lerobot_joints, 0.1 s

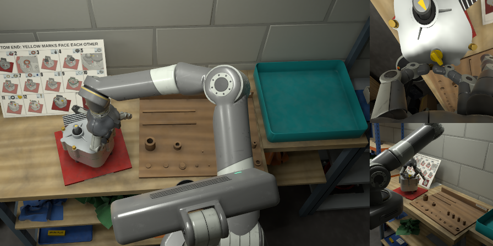R joints 14 59 67 97 -81 77 83, 553 294 163, 1 1 -100, 82 -57 0, 4, tips 0 -16 157, 30 117 163, 0 12 159, -30 117 163. Torso joints 866. Base. Camera -229 240 1441, 52 -15 -84, -21 -98 4
{"j1.pos": 13.5, "j2.pos": 58.7, "j3.pos": 66.6, "j4.pos": 97.4, "j5.pos": -81.0, "j6.pos": 77.5, "j7.pos": 83.5, "grip.pos": 3, "thumb_x.pos": 0.0, "thumb_y.pos": -15.5, "thumb_z.pos": 157.2, "index_x.pos": 30.3, "index_y.pos": 116.5, "index_z.pos": 163.0, "middle_x.pos": 0.0, "middle_y.pos": 12.2, "middle_z.pos": 159.2, "ring_x.pos": -30.3, "ring_y.pos": 116.7, "ring_z.pos": 163.1, "t1.pos": 866.2, "forward.pos": 0.0, "left.pos": 0.0, "turn_left.pos": 0.0}

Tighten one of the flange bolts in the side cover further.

{"j1.pos": 12.7, "j2.pos": 58.8, "j3.pos": 65.2, "j4.pos": 97.0, "j5.pos": -80.4, "j6.pos": 77.1, "j7.pos": 91.7, "grip.pos": 0, "thumb_x.pos": 0.0, "thumb_y.pos": -11.3, "thumb_z.pos": 156.4, "index_x.pos": 30.3, "index_y.pos": 115.0, "index_z.pos": 164.7, "middle_x.pos": 0.0, "middle_y.pos": 5.1, "middle_z.pos": 157.3, "ring_x.pos": -30.3, "ring_y.pos": 114.7, "ring_z.pos": 165.1, "t1.pos": 865.6, "forward.pos": 0.0, "left.pos": 0.0, "turn_left.pos": 0.0}
